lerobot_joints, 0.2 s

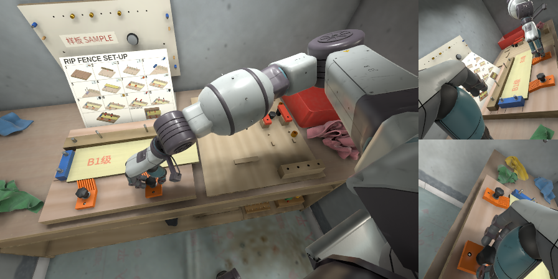R joints 91 44 -102 131 47 -49 33, 452 22 86, 1 -3 -100, 41 91 -2, 36, tips 21 30 153, 34 86 154, 9 86 154. L joints 84 77 -74 79 144 -74 -87, 636 512 241, 9 -34 -94, -22 91 -35, 119, tips 21 14 152, 30 -130 154, 6 -130 154. Torso joints 528. Base. Head -27 54. Camera 143 -33 655, 53 -27 -81, -46 -89 0
{"right_j1.pos": 90.8, "right_j2.pos": 44.1, "right_j3.pos": -102.4, "right_j4.pos": 131.0, "right_j5.pos": 47.3, "right_j6.pos": -49.0, "right_j7.pos": 32.6, "right_grip.pos": 30, "right_thumb_x.pos": 21.4, "right_thumb_y.pos": 29.5, "right_thumb_z.pos": 153.0, "right_index_x.pos": 34.1, "right_index_y.pos": 86.2, "right_index_z.pos": 154.3, "right_middle_x.pos": 8.5, "right_middle_y.pos": 85.7, "right_middle_z.pos": 153.9, "left_j1.pos": 84.2, "left_j2.pos": 76.8, "left_j3.pos": -74.2, "left_j4.pos": 78.5, "left_j5.pos": 143.9, "left_j6.pos": -74.1, "left_j7.pos": -87.1, "left_grip.pos": 100, "left_thumb_x.pos": 21.4, "left_thumb_y.pos": 13.5, "left_thumb_z.pos": 151.9, "left_index_x.pos": 29.9, "left_index_y.pos": -129.6, "left_index_z.pos": 153.6, "left_middle_x.pos": 5.8, "left_middle_y.pos": -130.2, "left_middle_z.pos": 154.5, "t1.pos": 528.3, "forward.pos": 0.0, "left.pos": 0.0, "turn_left.pos": 0.0, "pan.pos": -27.4, "tilt.pos": 53.7}

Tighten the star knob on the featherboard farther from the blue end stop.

{"right_j1.pos": 98.1, "right_j2.pos": 43.0, "right_j3.pos": -108.5, "right_j4.pos": 126.7, "right_j5.pos": 66.3, "right_j6.pos": -38.5, "right_j7.pos": 7.3, "right_grip.pos": 31, "right_thumb_x.pos": 21.3, "right_thumb_y.pos": 29.7, "right_thumb_z.pos": 153.0, "right_index_x.pos": 34.1, "right_index_y.pos": 86.6, "right_index_z.pos": 154.3, "right_middle_x.pos": 8.5, "right_middle_y.pos": 85.6, "right_middle_z.pos": 153.9, "left_j1.pos": 84.3, "left_j2.pos": 76.9, "left_j3.pos": -74.1, "left_j4.pos": 78.5, "left_j5.pos": 143.9, "left_j6.pos": -74.2, "left_j7.pos": -87.1, "left_grip.pos": 100, "left_thumb_x.pos": 21.4, "left_thumb_y.pos": 13.5, "left_thumb_z.pos": 151.9, "left_index_x.pos": 29.9, "left_index_y.pos": -129.6, "left_index_z.pos": 153.6, "left_middle_x.pos": 5.8, "left_middle_y.pos": -130.1, "left_middle_z.pos": 154.5, "t1.pos": 527.7, "forward.pos": 0.0, "left.pos": 0.0, "turn_left.pos": 0.0, "pan.pos": -27.3, "tilt.pos": 53.7}
